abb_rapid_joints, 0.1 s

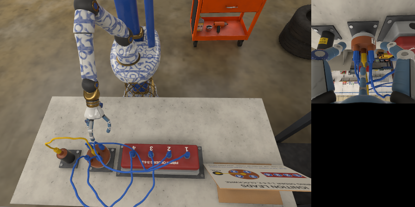R joints 31 28 20 116 1 1 -75, 610 -100 159, 61 0 -79, 42 85 32, 91, tips 0 -54 147, 47 27 146, -46 26 147. Torso joints 548. Base. Camera 960 234 1014, -52 -4 -85, -2 100 -3
MoveAbsJ [31.1,28.0,20.4,115.9,0.9,1.0,-75.0], vmax, fine, tool0;
g_MoveTo 91.3;
Set_thumb [0.0,-53.5,146.5];
Set_index [46.6,27.2,146.4];
Set_middle [-46.5,26.5,146.9];
Set_torso [548.2];
Set_base [0.0,0.0,0.0];

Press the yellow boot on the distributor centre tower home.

MoveAbsJ [29.7,30.2,19.4,113.9,0.2,0.6,-75.3], vmax, fine, tool0;
g_MoveTo 91.7;
Set_thumb [0.0,-53.2,146.5];
Set_index [46.9,27.5,146.4];
Set_middle [-46.0,26.6,146.9];
